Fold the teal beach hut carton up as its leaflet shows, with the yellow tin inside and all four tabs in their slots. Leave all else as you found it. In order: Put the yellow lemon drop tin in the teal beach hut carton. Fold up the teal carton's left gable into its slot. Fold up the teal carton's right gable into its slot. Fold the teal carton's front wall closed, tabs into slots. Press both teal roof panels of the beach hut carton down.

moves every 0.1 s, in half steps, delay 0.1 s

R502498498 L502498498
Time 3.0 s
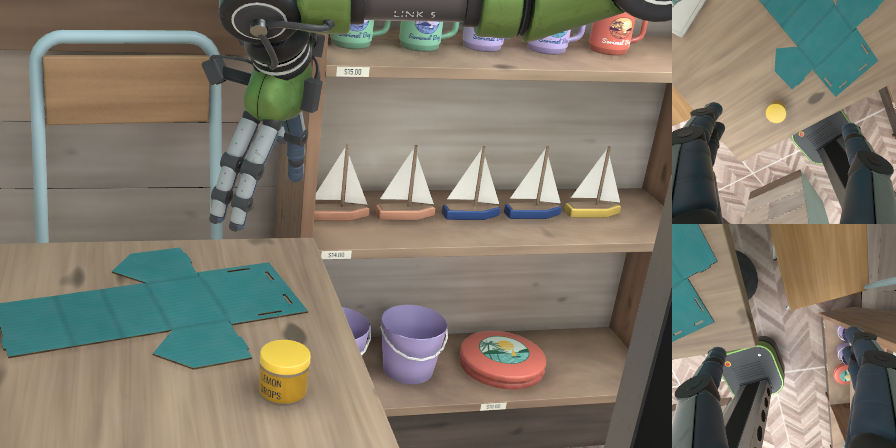C526 R487623587489599497488502599126t500425646i512574647m488574647e568547572 L488605478490600502542502591126t500575645i512426647m488426647e572535460

B503497501
B510488505
L502500500 B519475510
B528464514
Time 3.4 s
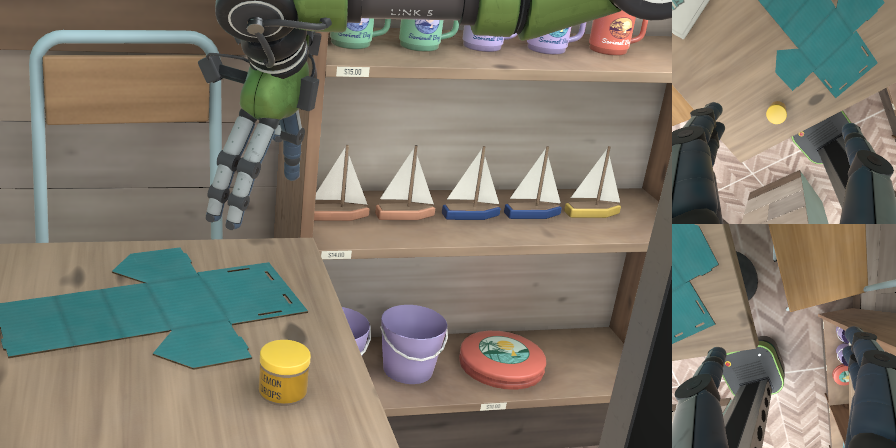C526 R483622587489599497486502599126t500425646i512574647m488574647e562547574 L485605478490599502541502591126t500575645i512426647m488426647e567534463

B535456517
B539453518
B538453518
B534458517
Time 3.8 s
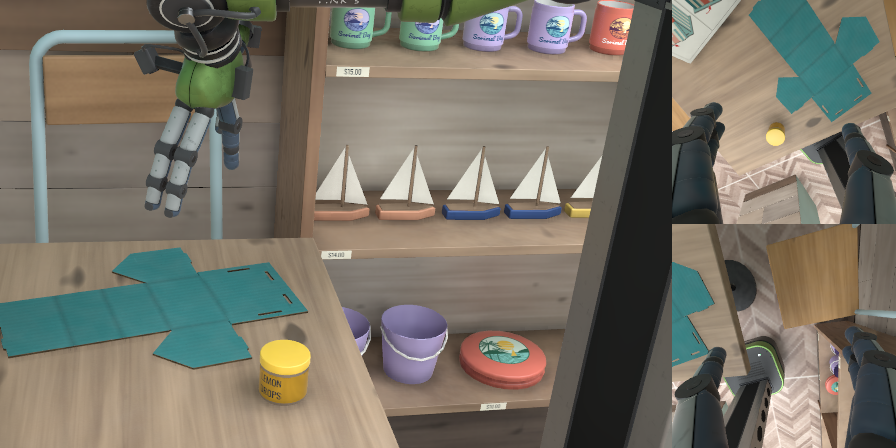C526 R457623594490599496482503598126t500425646i512574647m488574647e539547584 L465606485491600501536502593126t500575645i512426647m488426647e550534472

B527465514
B518477510
B508489504
hold
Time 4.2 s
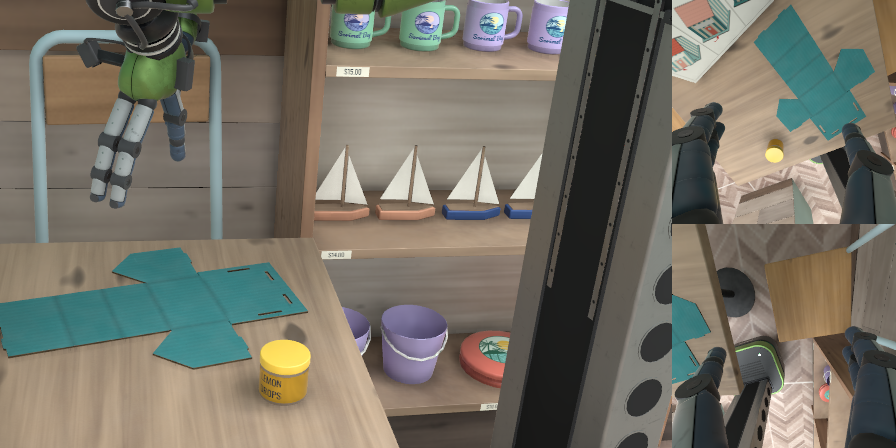C526 R444623596490599495478502598126t500425646i512574647m488574647e527547588 L455606487491600501533502594126t500575645i512426647m488426647e541535477

hold
hold
hold
hold
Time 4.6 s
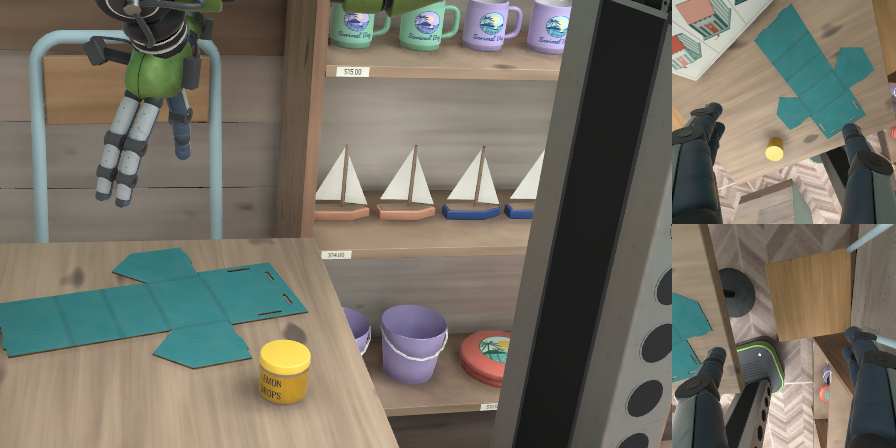C526 R445622596490599496479502598126t500425646i512574647m488574647e526547588 L456605487490599501533502594126t500575645i512426647m488426647e540535477

hold
hold
R506496500
hold
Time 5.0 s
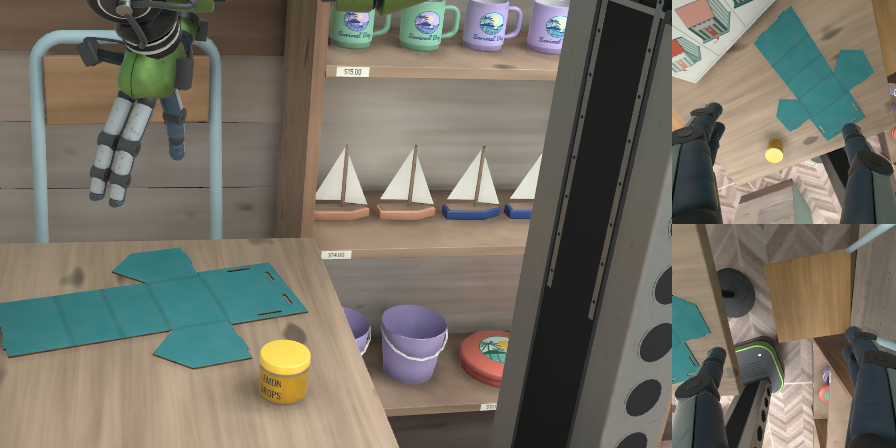C526 R444623596490599495479502598126t500425646i512574647m488574647e526547588 L455605487490600501534502594126t500575645i512426647m488426647e540535478

hold
hold
hold
hold
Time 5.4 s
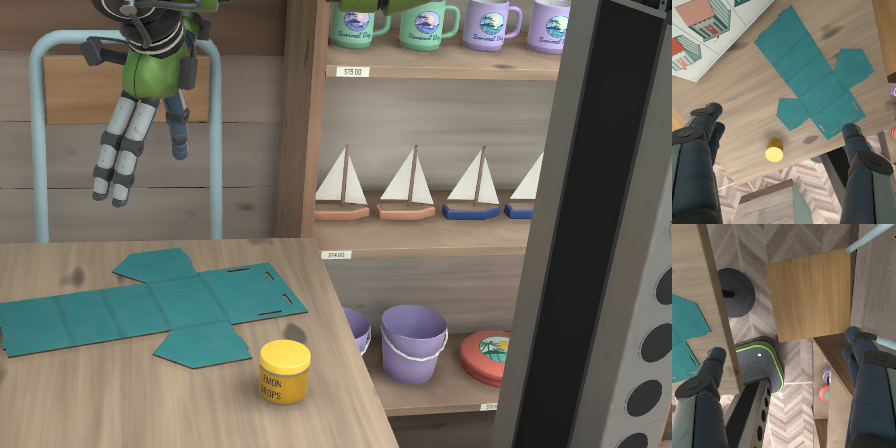C526 R444623596490599496479502598126t500425646i512574647m488574647e526547588 L456605487490600501533502594126t500575645i512426647m488426647e540535478

R502508500e498508500 L502508500e498508500
R504522498e498524500 L504522498e498524500
R504542498e498542500 L506542498e498540500
R504556498e496552500 L504558498e496550498
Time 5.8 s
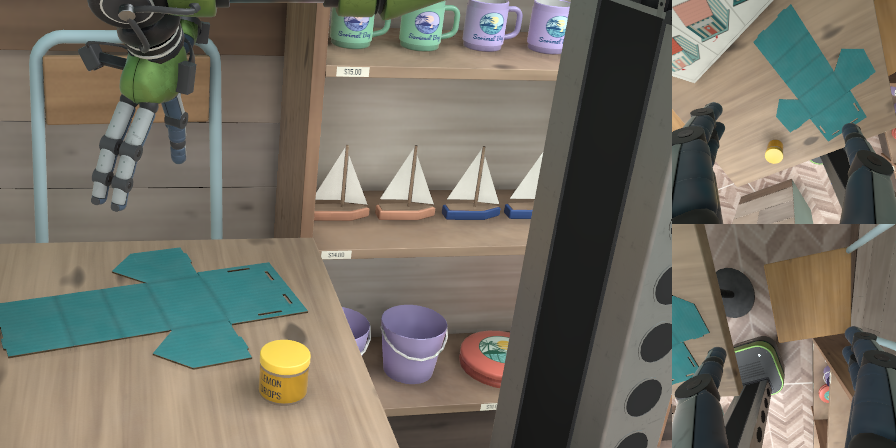C526 R444626596490599495479502598126t500425646i512574647m488574647e526550588 L456608487490600501533502594126t500575645i512426647m488426647e540538478

R502564500e496556502 L502564500e494554500
R502560500e496558500 L502560500e496556500
R502546500e500556500 L502546500e500556500
R502526500
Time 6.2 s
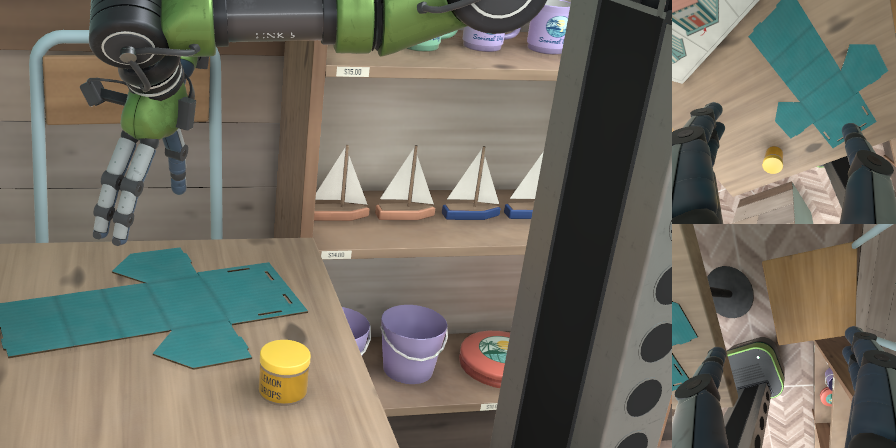C526 R444636596490599495479502598126t500425646i512574647m488574647e526559588 L455618487490600501533502594126t500575645i512426647m488426647e540546478

hold
hold
hold
hold
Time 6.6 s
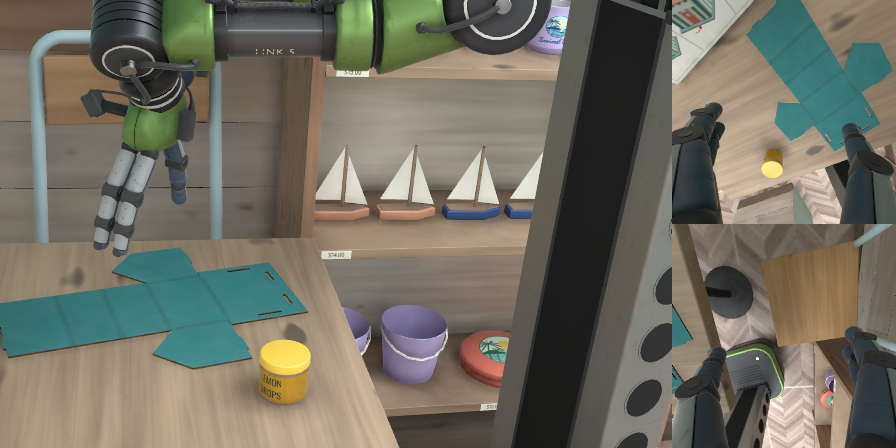C526 R445637596490599495479502598126t500425646i512574647m488574647e526561588 L456620487490600501533502594126t500575645i512426647m488426647e540549478

R502500496500496502500t500501500i500499500m500499500 L508502498500500502500t500499500i500501500m500501500
R503502482501478516500t500509500i500491500m500491500 L537518484505500516500t500491500i500509500m500509500
R506504466500458532500t500512500i500488500m500488500 L574534470508498532500t500488500i500512500m500512500
R510506453500442544500t500511500i500489500m500489500 L606548456512498543500t500489500i500511500m500511500
R511506447499434550500t500510499i500490499m500490499 L622550451513498549500t500489500i500511500m500511500
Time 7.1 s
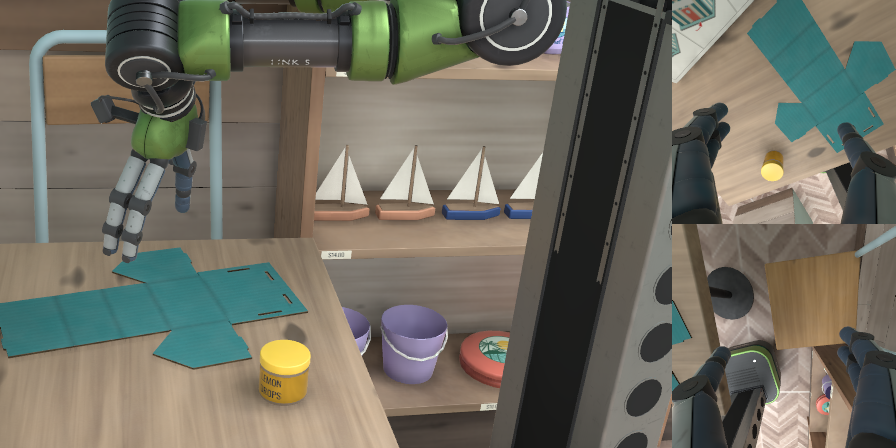C526 R444638593481598494466500594112t500435646i512564647m488564647e530562587 L461623484481598503533503594112t500565646i512436647m488436647e555556477

R509508447499430550500t500511500i500489500m500489500 L624550451513498551500t500489500i500511500m500511500
R507510448499428550500t500511500i500489500m500489500 L622552451513498551500t500497500i500502500m500502500
R503510450501428550500t500512500i500488500m500488500 L618554454513498551500t500485501i500511501m500511501
R503512452501428550500t500511500i500489500m500489500 L618556454513498551500t500496500i500504500m500504500
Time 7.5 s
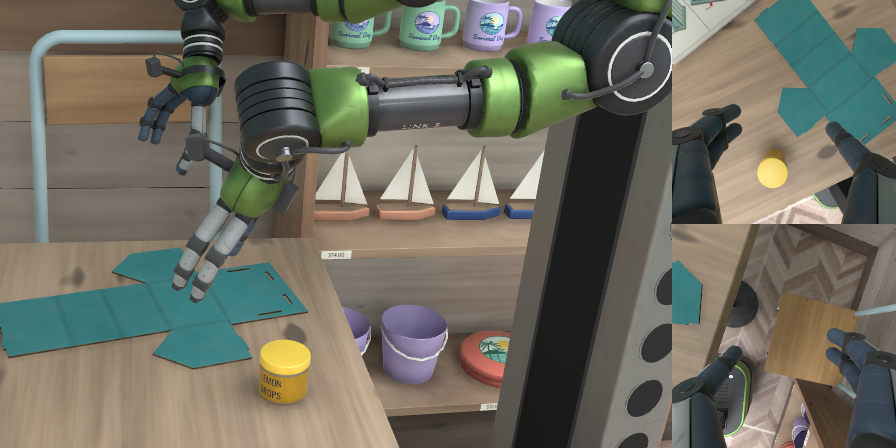C526 R445639585460590482435487575087t500447646i512551647m488551647e536563584 L480631477455589510531505595094t500556646i512445647m488445647e583563480

R502510454501428548500t500511500i500489500m500489500 L618556454513498549500t500488500i500510500m500510500
R504510456501428548500t500511500i500488500m500488500 L620556452513498551500t500503499i500499499m500499499
R504510458502428546500t500512500i500488500m500488500 L618556452513498551500
R502510462502430544500t500512500i500488500m500488500 L612554456511498550500
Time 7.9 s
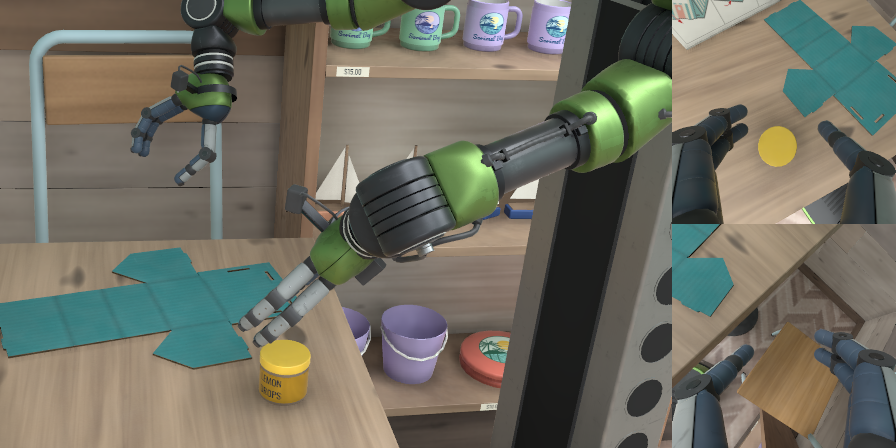C526 R445641577448577463418466546060t500461646i512538647m488538647e538563584 L498640469433572516529506596079t500548646i512452647m488452647e597563487

R500506472502448532500t500512500i500488500m500488500 L580538470508498536500
Rt500504499i500497499m500497499 L545522486
Rt500514496i500489497m500489497
Rt500503500i500498500m500498500 L506502500
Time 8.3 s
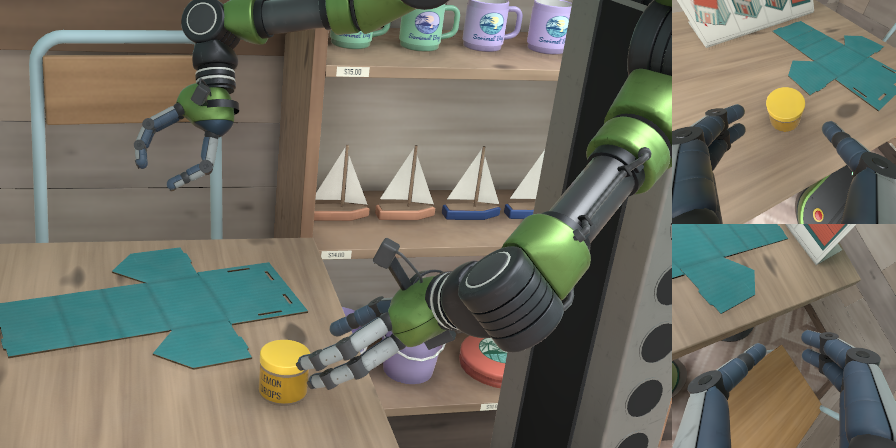C526 R445642573448569450415452522038t500472645i512527646m488527646e537563584 L509645465420557518527507596085t500552646i512449647m488449647e597562490

Rt500513497i500490498m500490498
Rt500498501i500500501m500500501
Rt500507498i500494499m500494499
Rt500495502i500502501m500502501
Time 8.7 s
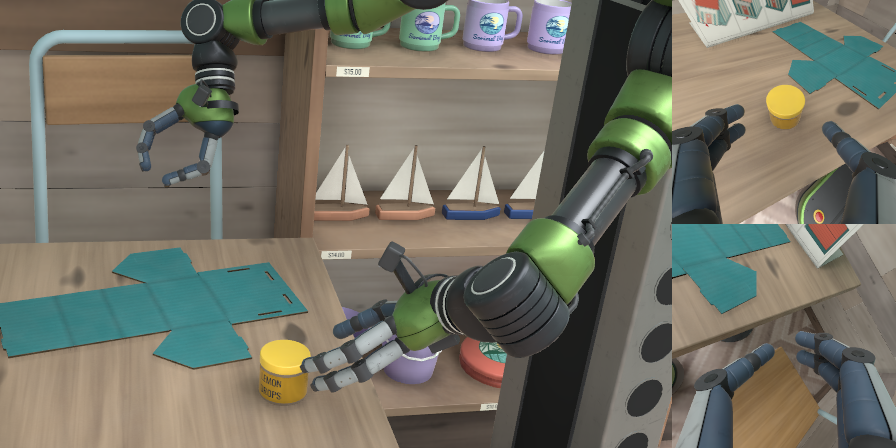C526 R445642572448569449415452522023t500480644i512520645m488520645e537563584 L510645465420557518527507596086t500552646i512449647m488449647e597562490

R504498502i500502501m500502501 L502498500
hold
hold
R504498500
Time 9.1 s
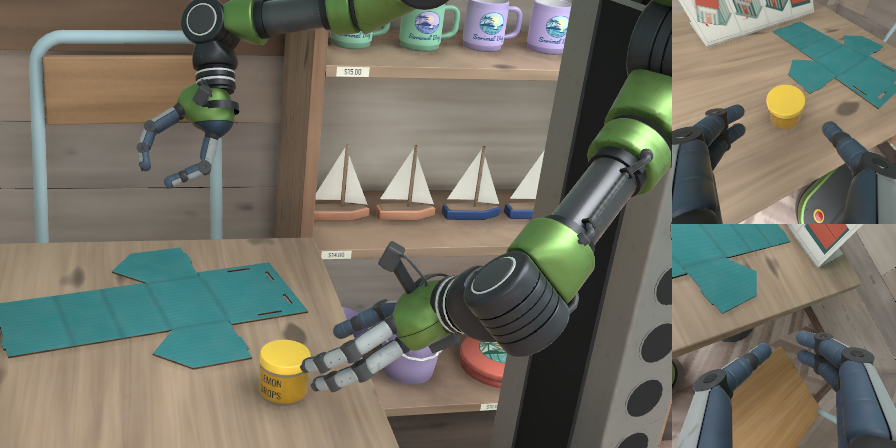C526 R445641573448569450415452522028t500477645i512522646m488522646e537563584 L510645464420557518527507596086t500552646i512449647m488449647e597562490

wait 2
R501502488503478514500 L490510505t500495500i500505500m500505500
R499504478503454528500 L476522509
R498506470504434538500 L465530512i500505500m500505500
R496506468504426540500 L461532512t500495500i500505500m500505500
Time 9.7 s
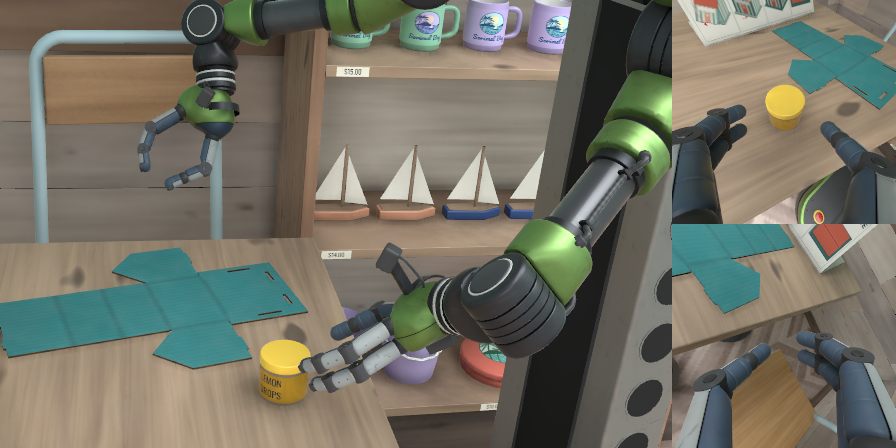C526 R445642570449565443417445510028t500477645i512522646m488522646e535563584 L508647465420557518527507596078t500548646i512453646m488453646e595563488

R496508468506424540500 L462532510t500495500i500505500m500505500
R496506468506422538500 L464530510t500495500i500505500m500505500
R496506468508422538500 L470524510t500495500i500505500m500505500
R496504470508422536500 L476518507t500495500i500505500m500505500
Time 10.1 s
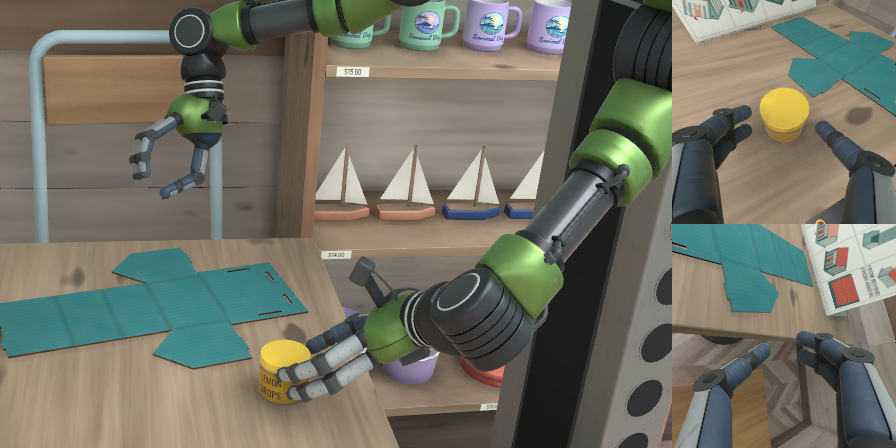C526 R444643565464557426434428477028t500477645i512522646m488522646e529562585 L501652467420557518527507596067t500543646i512458646m488458646e590563483

R494504470508422534500 L486512505t500495500i500505500m500505500
R494504470510420532500 Lt500495500i500505500m500505500
R492504470510420530500 Lt500495500i500505500m500505500
R492504470510418530500 Lt500495500i500505500m500505500
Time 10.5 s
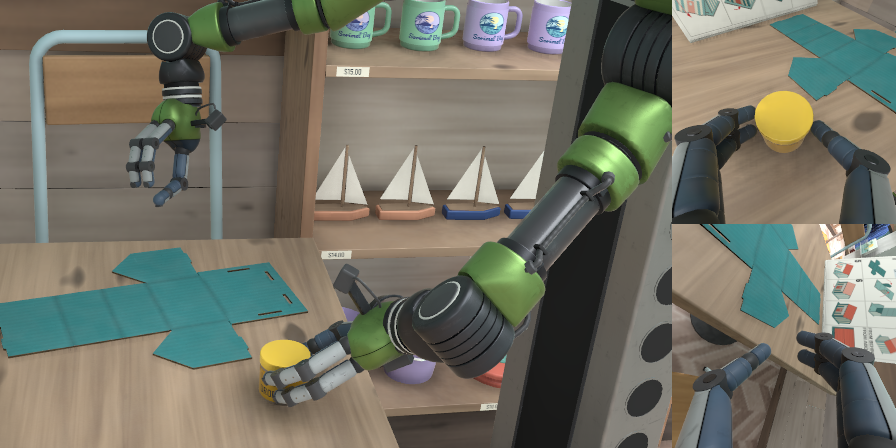C526 R444644560487556418464420451028t500477645i512522646m488522646e520560585 L499654468420557518527507596056t500537646i512464647m488464647e588563481

R494504470509418528500 Lt500495500i500505500m500505500
R494504470511418525500 Lt500499500i500501500m500505500
R494502468511418525500 Li500499500m500505500
R494502470511422523500 Lt500497500i500502500m500501500
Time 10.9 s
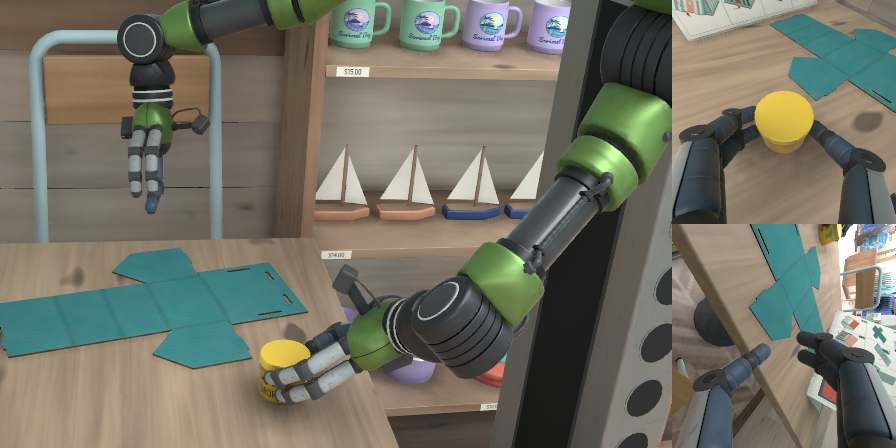C526 R443645555515560422502421439028t500477645i512522646m488522646e511557584 L499654468420557518527507596051t500534646i512466647m488468647e588563481

R495500478507442518500 Lt500491498i500507499m500504499
Lt500485496i500511498m500508498
Lt500485496m500510498
R502498500 Li500511498m500511498
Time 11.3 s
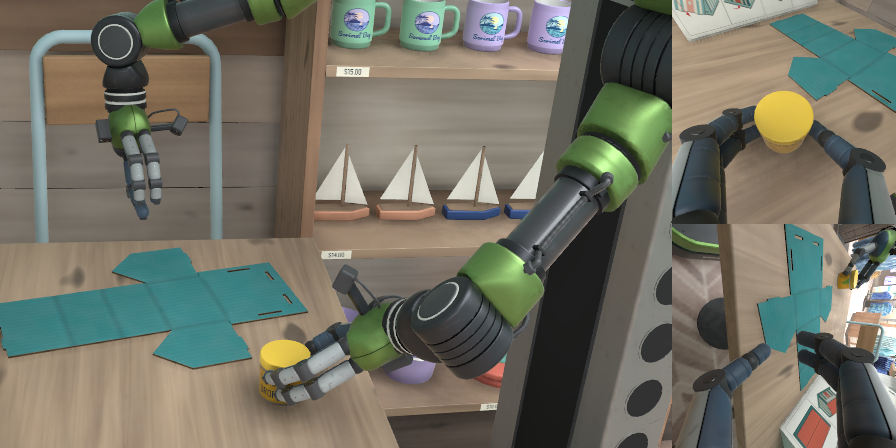C526 R443645552532565431527424441028t500477645i512522646m488522646e506556582 L499654468420558518527507596048t500532645i512466647m488468647e588563481

hold
hold
L500474504
L497452512500502500500
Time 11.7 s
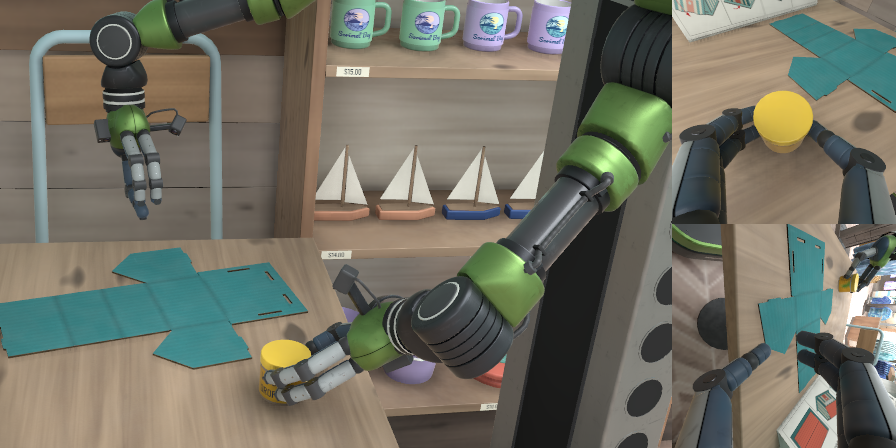C526 R443645552532565432528424441028t500477645i512522646m488522646e506556581 L499654468420557518527507596047t500532645i512466647m488468647e589563481

L490448541500508500500
L482460573500512502500
L474478604500518502500
L466488620500520502500
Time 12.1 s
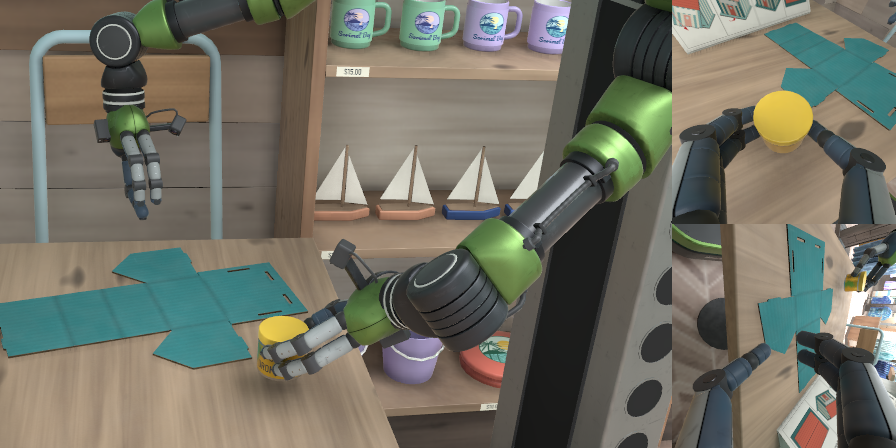C526 R443645552532565431528424441028t500477645i512522646m488522646e506556582 L497648475421558521530507595047t500532645i512466647m488468647e594563485

L465494628500522500500
L463496632500524500500
L463498632500524502500
L463498634502524502500
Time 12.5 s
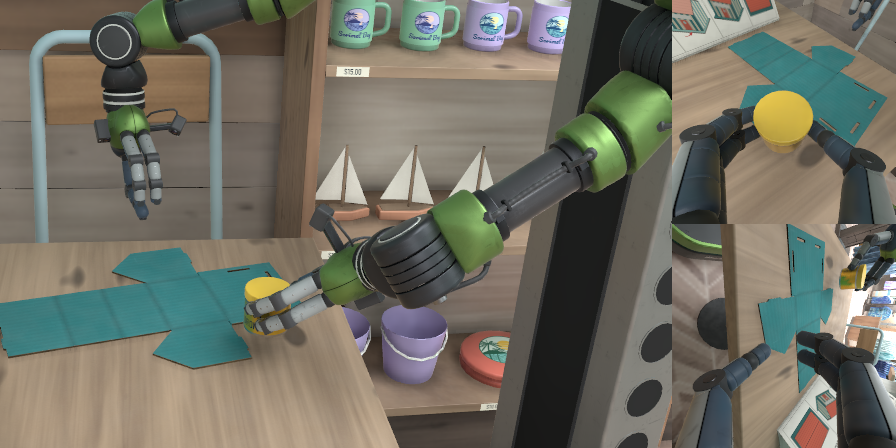C526 R443645552532565431528424441028t500477645i512522646m488522646e506556581 L491647495424558530541507591047t500532645i512466647m488468647e593563483

L463498632502524502500
L467502626502522500500
L473518600500518500500
L484534569500514500500
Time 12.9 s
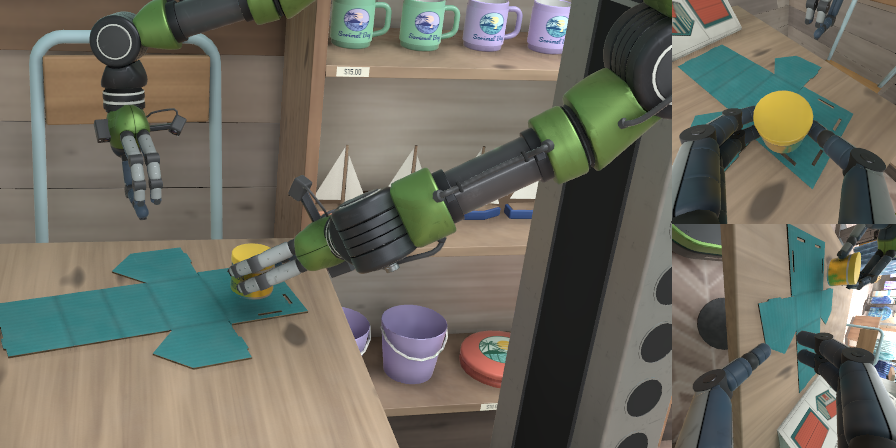C526 R443645552532565431528424441028t500477645i512522646m488522646e506556581 L485647515428557539552507585047t500532645i512466647m488468647e585563482

L492544536
L497540516
L500526504
hold
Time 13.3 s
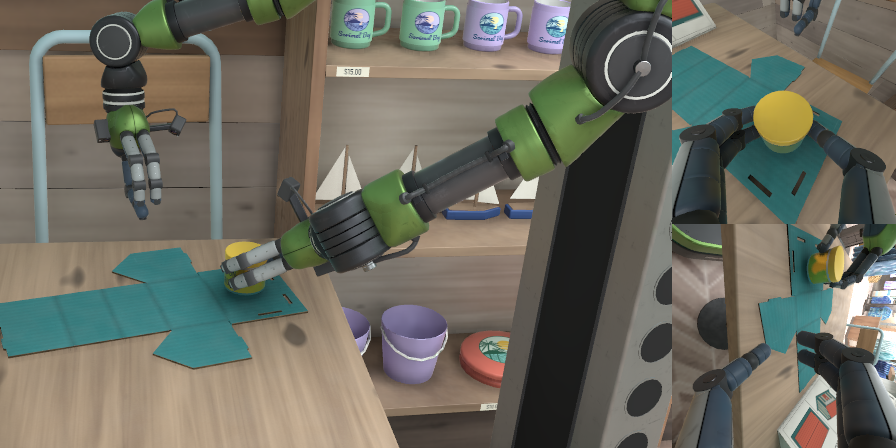C526 R443646552532565431528424441028t500477645i512522646m488522646e506556582 L483653522430557542555507583047t500532645i512466647m488468647e576562482

hold
L504504500
hold
hold
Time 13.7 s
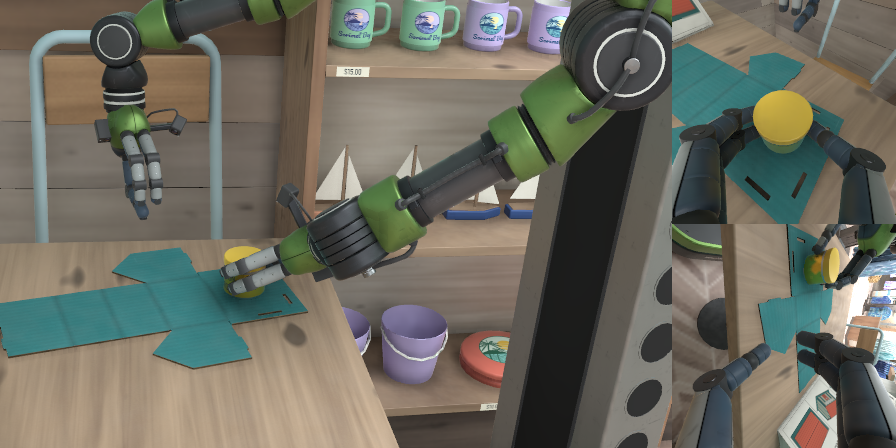C526 R443645552532565431528424441028t500477645i512522646m488522646e506556582 L483654522430557542556507583047t500531645i512466647m488468647e575562482

hold
L504504498t500494499i500506499m500506499
L506506498t500500501i500500501m500501500
Lt500501500i500498500m500499500
L504504498t500502500i500497500m500497500
Lt500504500i500496500m500496500
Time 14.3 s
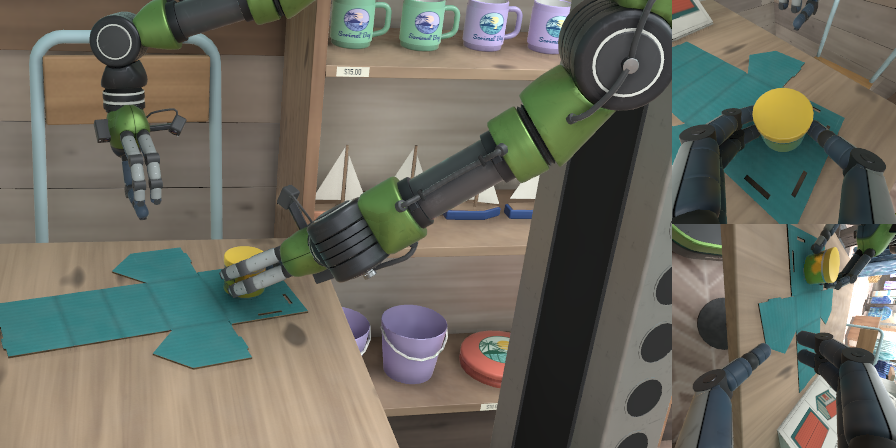C526 R443646552532565431528424441028t500477645i512522646m488522646e506556582 L483655522430557542556507583051t500533645i512464647m488467647e575562482

L504498498t500509500i500493500m500492500
L512492493t500510500i500493500m500491500
L519484489t500508500
L529472482
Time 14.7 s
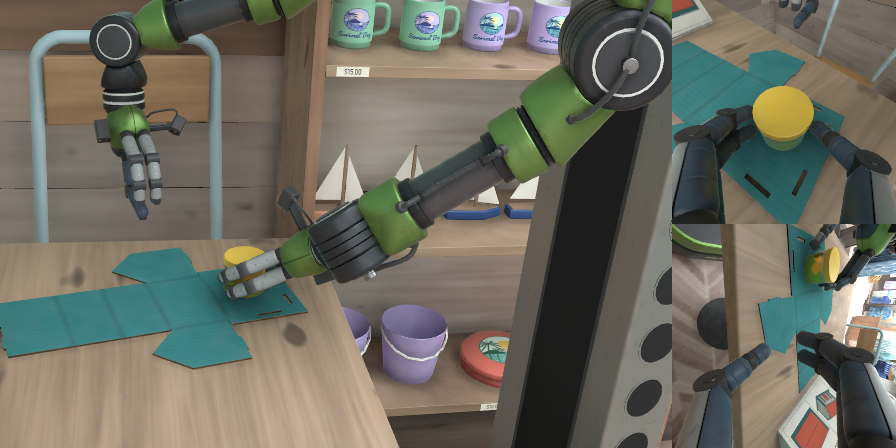C526 R443645552532565431528424441028t500477645i512522646m488522646e506556582 L484655521430558542556507583066t500542645i512458647m488459647e577562482

L535460480m500498500
L539452478
L537448478
L527460483
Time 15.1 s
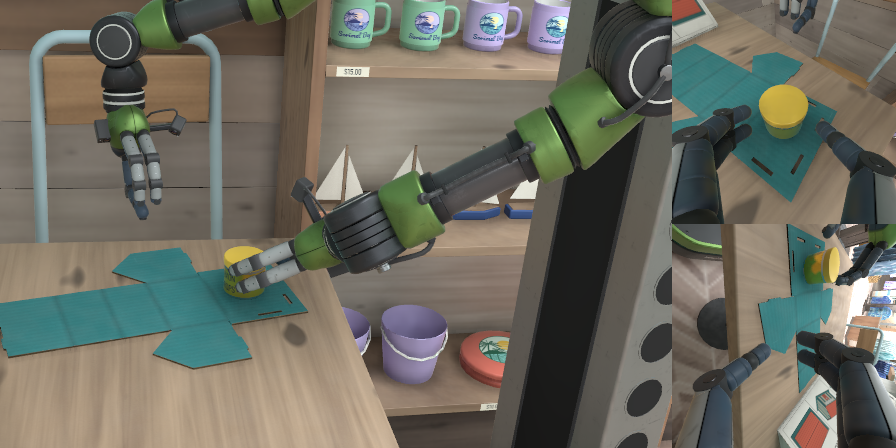C526 R443645552532565431528424441028t500477645i512522646m488522646e506556582 L489649518430558542556507583071t500544645i512456647m488456647e589563482

hold
L508490498
L504498500
hold
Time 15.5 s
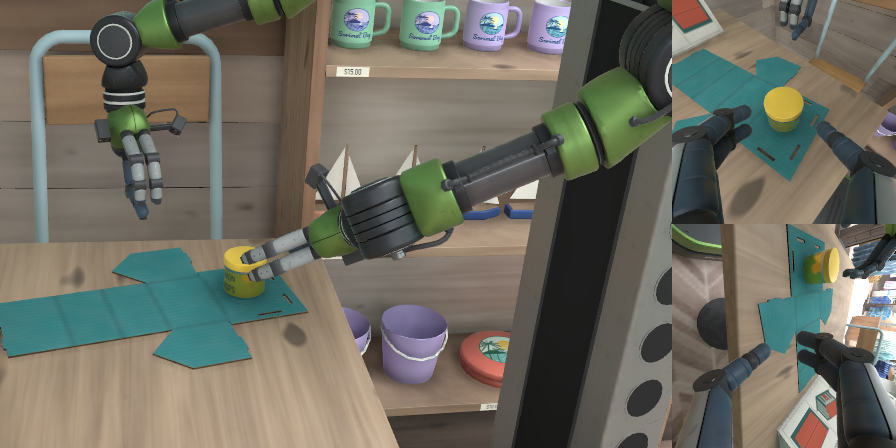C526 R443645552532565431528424441028t500477645i512522646m488522646e506556582 L491645517430558542556507583071t500544645i512456647m488456647e592563482

hold
R506504496 L495502478489520513500t500491500i500508500m500508500
R508508492 L490504458475540525500t500488500i500512500m500512500
R507514490 L483506439466556534500t500488500i500512500m500512500
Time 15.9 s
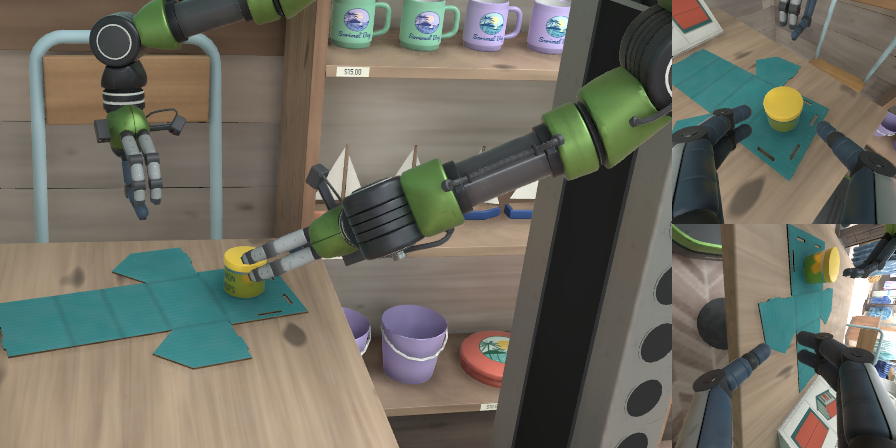C526 R443646552532565431528424441028t500477645i512522646m488522646e506556581 L491645516430557544559511580064t500541645i512460647m488460647e590563482

R505514488 L482506433462562538500t500488500i500512500m500512500
R505514490 L482506431460564538500t500489500i500512500m500512500
R508512492 L482506431458564538500t500492498i500507498m500507498
R508510494 L480506431458564538500t500498500i500503500m500503500
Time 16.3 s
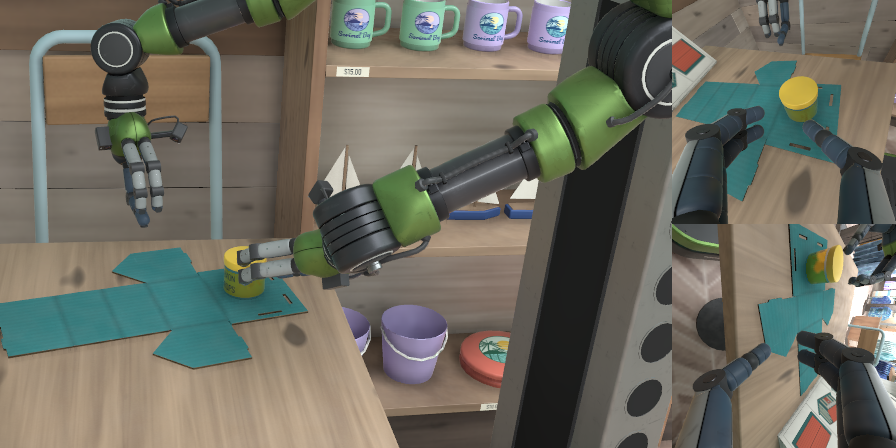C526 R444648550533565431527424441028t500477645i512522646m488522646e505555581 L488646506435552555576539552035t500526645i512474647m488474647e581563480

R506508496 L482506433458564538500t500495499i500505499m500504499
R506508496 L480506433458564538500t500484495i500513497m500512497
R504508498 L480506433458564538500t500498500i500502500m500502500
R502506498 L480504431458564538500t500490497i500509498m500509498
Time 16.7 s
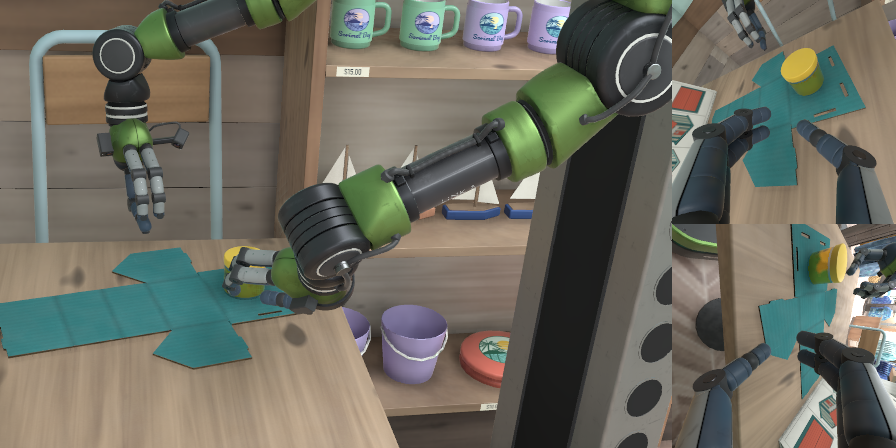C526 R444650549532565431527424441028t500477645i512522646m488522646e505555581 L485647495445553564576563513017t500516643i512483645m488482645e573561477

R502506498 L480504433458564538500t500508503i500494502m500495502
R504506498 L482504433458564538500
R504506498 L480504435458564538500
R504506498 L483506437458562538500
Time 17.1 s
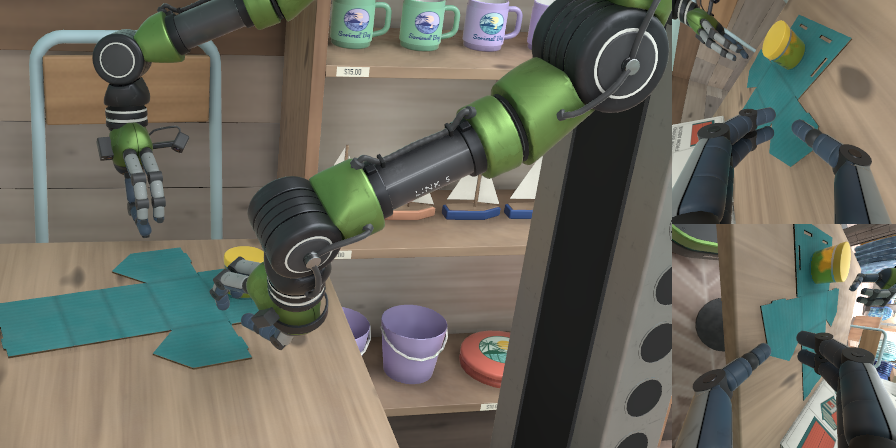C526 R444651549532565431527424441028t500477645i512522646m488522646e504555580 L482648485457558569559576473024t500521645i512479646m488479646e567560474

R504506498 L483508443462558536500
R504506498 L486520461471544526500
R502504498 L489528479481528517500
R502502498 L494526492
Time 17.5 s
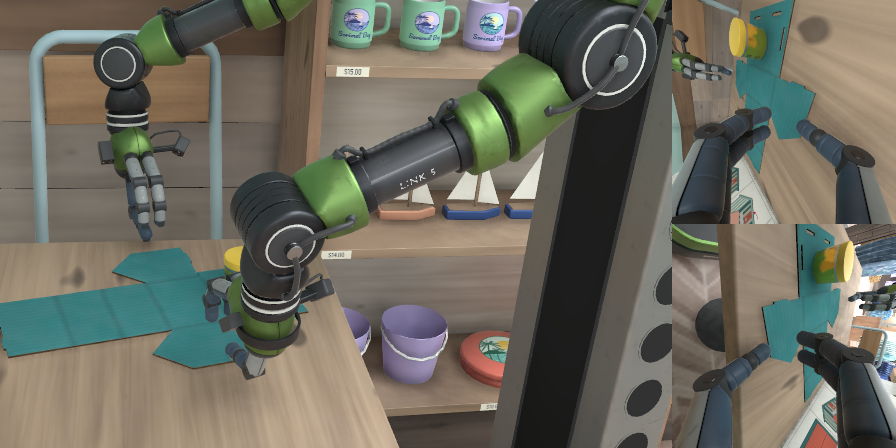C526 R445653549532565431528424441028t500477645i512522646m488522646e503554580 L480650476467564569532577444028t500523645i512478647m488478646e563559473

hold
hold
hold
hold
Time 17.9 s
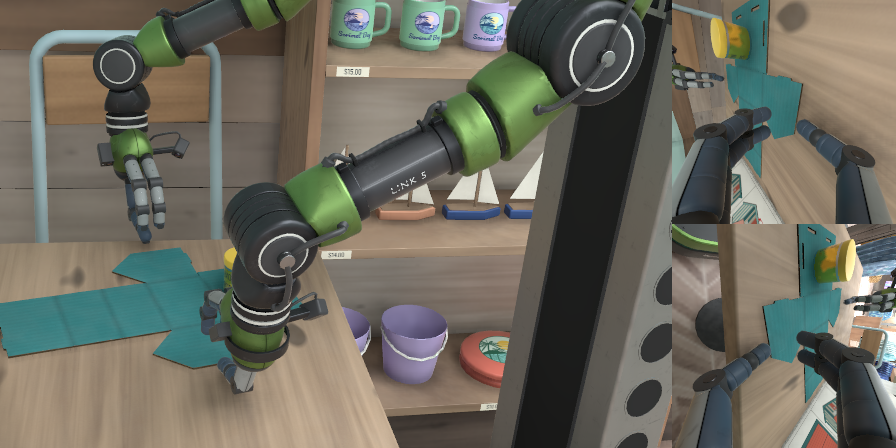C526 R445653548532565431528424441028t500477645i512522646m488522646e503554580 L479653476468565569528576441028t500523645i512478647m488478646e562558472

hold
R502502500 L502502502
R502504500 L502504502
R502506498 L500506502
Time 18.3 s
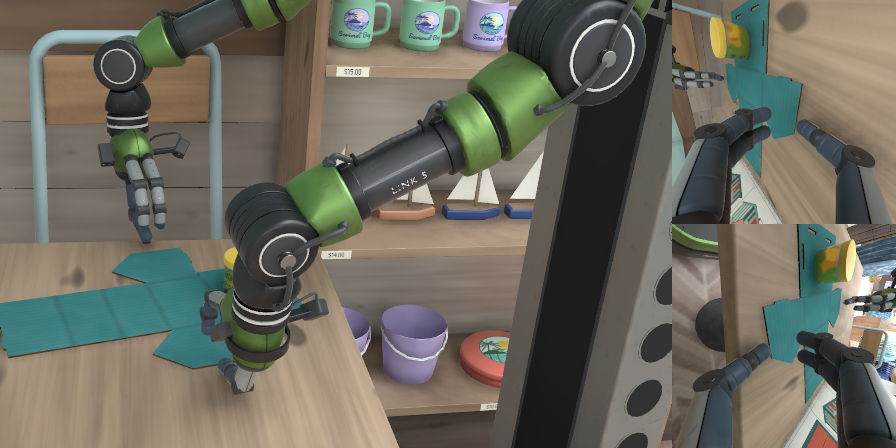C526 R445653548532565431527424441028t500477645i512522646m488522646e502554580 L479654476468565568528576441028t500523645i512478647m488478646e562558472

R504506498 L500506502
R504508498 L500508502
R504508498 L502508502
R502506500 L502508502
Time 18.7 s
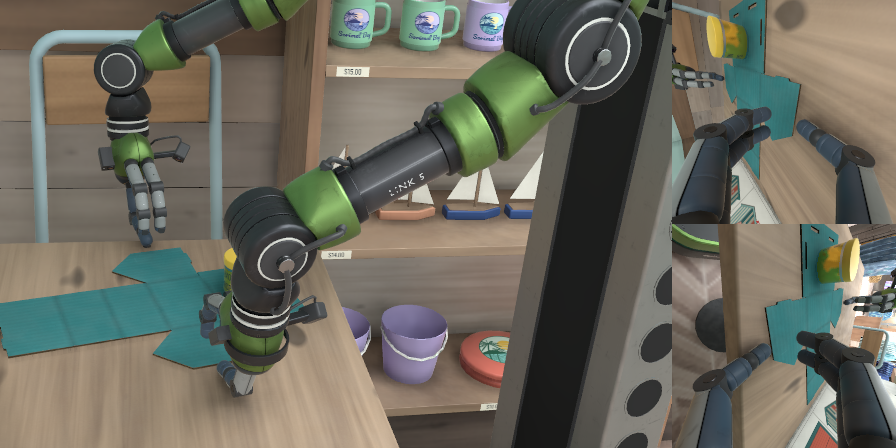C526 R445655548532565431527424441028t500477645i512522646m488522646e501553580 L479655476468565568528576441028t500523645i512478647m488478646e560558472

R502506500 L502508502
R502498500 L502498500t500501501
hold
Rt500497501 Lt500503501
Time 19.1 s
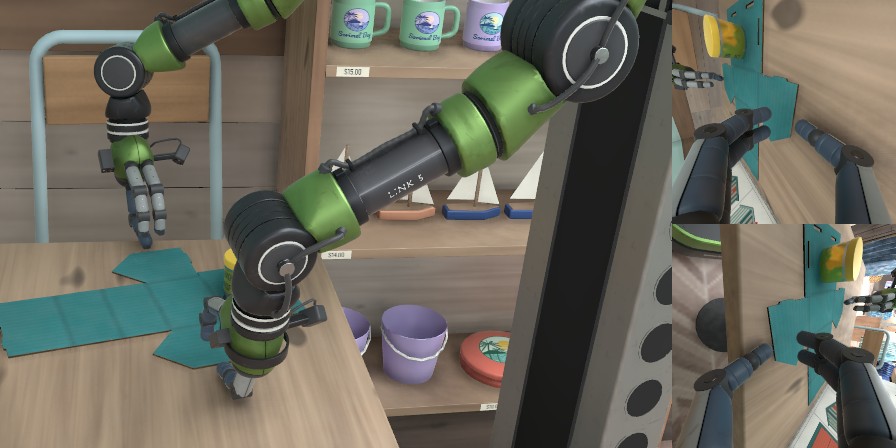C526 R445655548532565431528424441027t500478645i512522646m488522646e500553580 L479655476468566568528576441027t500522645i512478647m488478646e560558472

Lt500503501
hold
Lt500503500
hold
R506498494t500497500 L498500506t500503500
R507500488502500502500 L495500512498502500500
R509500483 L493500518t500503501
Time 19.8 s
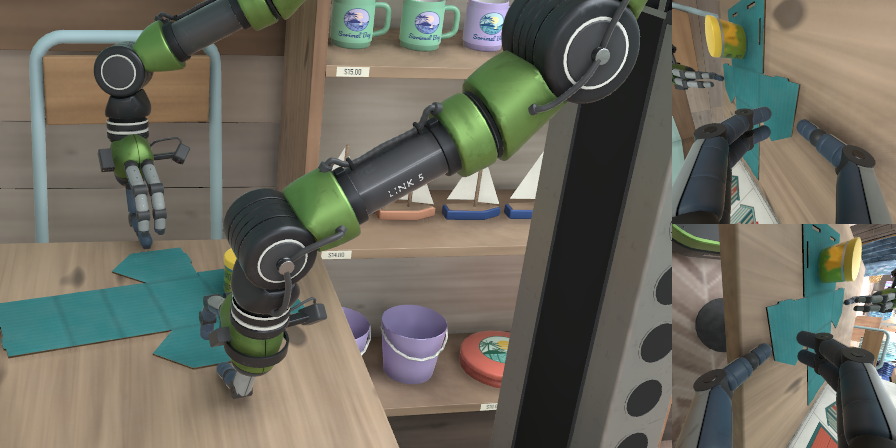C526 R445655548532565431528424441028t500477645i512522646m488522646e501553580 L478655476468566568528576441028t500523645i512478647m488478646e560558472

R509500483t500498501 L493500518
R509500485 L493500518
R509498487 L495500516t500503501
R507494490 L497496512
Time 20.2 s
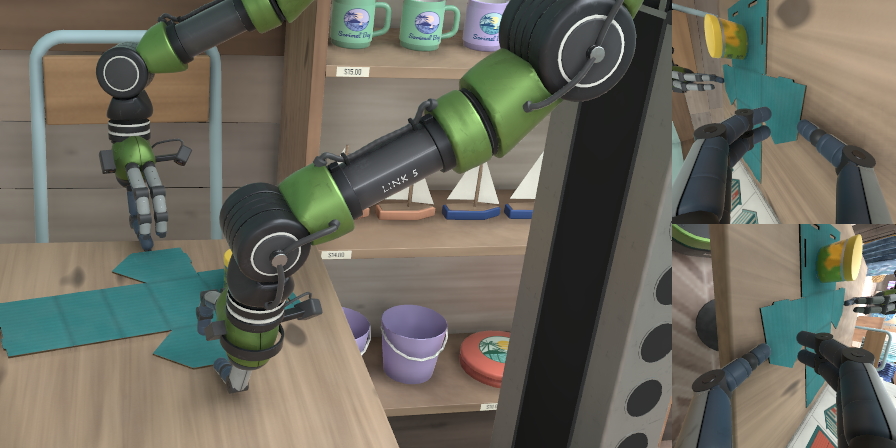C526 R446655545532566432528425440028t500477645i512522646m488522646e503554579 L477655479468566568528575440028t500523645i512478647m488478646e559557473

R506490494 L498492508
R504482496 L500486506
R504478496 L500480506
R506470494 L500472506
